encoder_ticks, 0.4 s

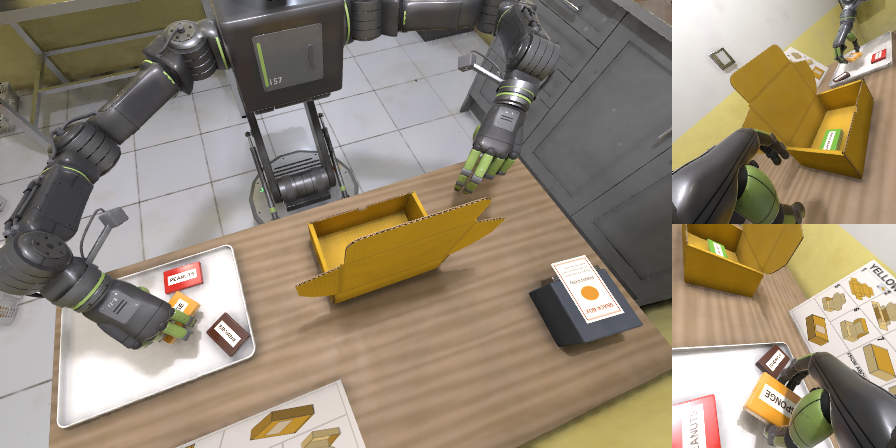R joints 81 52 -56 60 94 -80 -37, 596 -381 880, 0 0 -100, 74 67 0, 47, tips 15 14 124, 24 76 125, 7 76 125, -10 41 57, -22 41 52. L joints 105 64 -90 96 112 -48 -15, 546 225 960, 22 -23 -95, -67 67 -32, 57, tips 15 -11 124, 24 -83 125, 7 -83 125, -10 -40 66, -21 -39 59. Torso joints 248. Base. Camera 791 -144 1447, -43 17 -89, 35 94 1
2969,2639,1407,2733,3114,1139,1629,47,15,14,124,24,76,125,7,76,125,-10,41,57,-22,41,52,3241,2771,1023,3146,3317,1504,1873,57,15,-11,124,24,-83,125,7,-83,125,-10,-40,66,-21,-39,59,248,0,0,2048

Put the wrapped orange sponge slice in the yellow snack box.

2982,2625,1383,2976,2986,1172,2020,32,16,29,122,23,69,124,6,68,123,-10,42,56,-22,42,51,3241,2771,1023,3145,3317,1504,1873,56,15,-11,124,24,-82,125,7,-82,125,-10,-40,66,-21,-39,59,247,0,0,2048
